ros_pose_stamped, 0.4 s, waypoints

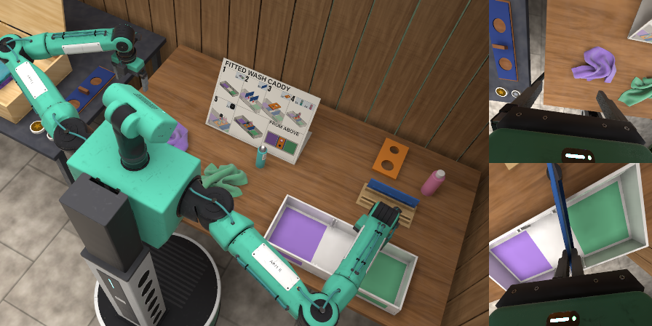R 309 -692 150, 0 0 -100, -26 -96 0, 6. L 425 310 276, -1 0 -100, -1 -100 0, 110. Base. Camera -463 -546 1562, 51 21 -84, 47 -88 6
right_pose: {position: {x: 0.3088, y: -0.6921, z: 0.1503}, orientation: {x: -0.991, y: 0.133, z: 0.002, w: 0.001}}
right_gripper: {position: 0.0056}
left_pose: {position: {x: 0.4248, y: 0.3102, z: 0.2756}, orientation: {x: -1.000, y: 0.004, z: 0.004, w: 0.001}}
left_gripper: {position: 0.1100}
base: {forward: 0.0000, left: 0.0000, turn_left: 0.000}

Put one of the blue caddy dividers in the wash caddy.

right_pose: {position: {x: 0.2556, y: -0.6920, z: 0.1407}, orientation: {x: -1.000, y: -0.003, z: 0.002, w: 0.000}}
right_gripper: {position: 0.0003}
left_pose: {position: {x: 0.4245, y: 0.3103, z: 0.2751}, orientation: {x: -1.000, y: 0.004, z: 0.004, w: 0.000}}
base: {forward: 0.0001, left: -0.0001, turn_left: 0.000}
